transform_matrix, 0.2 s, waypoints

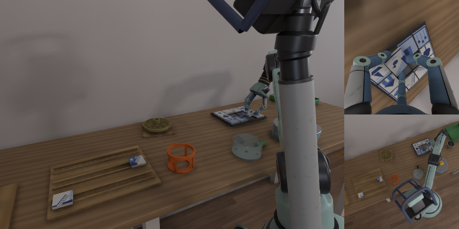R 309 -447 840, 20 44 -88, 97 4 24, 44, tips 0 -35 147, 16 10 142, -31 19 146. Base. Camera -61 614 1260, 60 -70 -39, -76 -64 -2
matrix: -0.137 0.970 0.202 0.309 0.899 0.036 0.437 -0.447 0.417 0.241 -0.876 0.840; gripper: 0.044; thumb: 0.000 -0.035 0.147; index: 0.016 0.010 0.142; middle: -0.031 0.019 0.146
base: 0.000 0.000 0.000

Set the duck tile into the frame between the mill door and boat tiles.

matrix: -0.136 0.970 0.201 0.309 0.901 0.036 0.433 -0.448 0.412 0.240 -0.879 0.836; gripper: 0.029; thumb: 0.000 -0.023 0.143; index: 0.016 0.009 0.142; middle: -0.020 0.004 0.141
